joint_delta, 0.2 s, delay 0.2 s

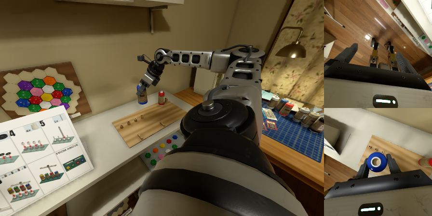R joints 64 104 -67 96 -72 54 -21, 405 -548 246, 56 10 -82, 18 -98 0, 47. L joints 133 42 -114 121 120 -81 70, 341 145 311, 0 0 -100, 0 -100 0, 110. Torso joints 467. Base. Head -66 35. Camera 76 -80 536, 33 -74 -58, -91 -41 0

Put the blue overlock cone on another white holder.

R511461555519496562490496 B500500500 E501500
